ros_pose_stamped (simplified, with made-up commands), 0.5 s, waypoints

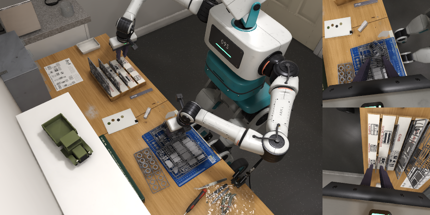R 437 -425 111, -1 -33 -94, 100 2 -2, 24. L 430 91 69, -1 -34 -94, -100 6 -1, 48. Base. Camera 856 643 1127, -33 -52 -79, -86 51 2
right_pose: {position: {x: 0.4371, y: -0.4253, z: 0.1107}, orientation: {x: 0.688, y: 0.706, z: -0.124, w: 0.114}}
right_gripper: {position: 0.0243}
left_pose: {position: {x: 0.4299, y: 0.0911, z: 0.0690}, orientation: {x: 0.676, y: -0.716, z: 0.122, w: 0.123}}
left_gripper: {position: 0.0482}
base: {forward: 0.0000, left: 0.0000, turn_left: 0.000}

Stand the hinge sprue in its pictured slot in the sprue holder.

right_pose: {position: {x: 0.4414, y: -0.3035, z: 0.1542}, orientation: {x: 0.821, y: 0.558, z: -0.088, w: -0.080}}
left_pose: {position: {x: 0.4411, y: 0.0225, z: 0.1235}, orientation: {x: 0.650, y: -0.679, z: 0.307, w: 0.148}}
left_gripper: {position: 0.0423}
